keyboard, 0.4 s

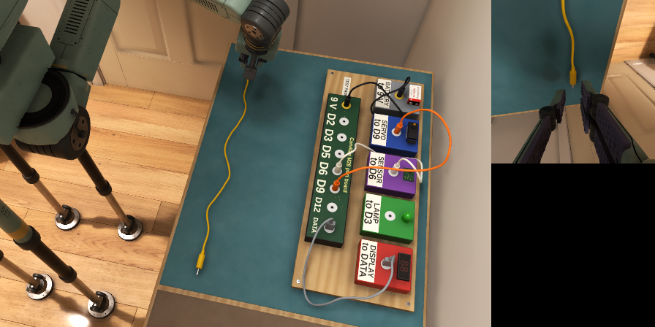R 9 862 749, -8 91 40, -96 -17 20, 21. Base. Camera 1786, -1 88 48, 100 1 0

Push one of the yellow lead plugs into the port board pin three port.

> a2 f9 w1 e1
